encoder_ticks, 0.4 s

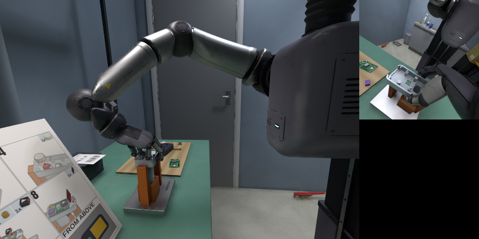R joints 118 0 37 78 150 96 52, 418 -59 136, 1 -43 -90, -100 0 -1, 46, tips 12 10 104, 20 68 105, 5 69 106, -9 36 47. Torso joints 808. Base. Camera 260 361 329, 15 -97 -21, -99 -15 -4
3394,2047,2473,2930,3759,3143,2644,46,12,10,104,20,68,105,5,69,106,-9,36,47,808,0,0,2048

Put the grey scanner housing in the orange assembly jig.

3375,2054,2485,2925,3741,3144,2653,31,14,39,98,19,53,103,5,54,102,-9,36,47,808,0,0,2048
